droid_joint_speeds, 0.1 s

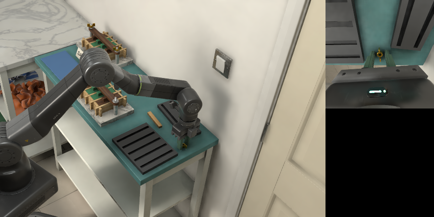R joints 35 57 52 0 71 -113, 567 -429 14, 0 0 -100, 98 -20 0, 30. Torso joints 399. Base. Camera -471 -981 1234, 63 40 -66, 59 -80 7

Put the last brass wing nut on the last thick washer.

[0.00, 0.02, -0.03, 0.00, 0.03, 0.00, 0.93, 0.000, 0.000, 0.000, 0.00]
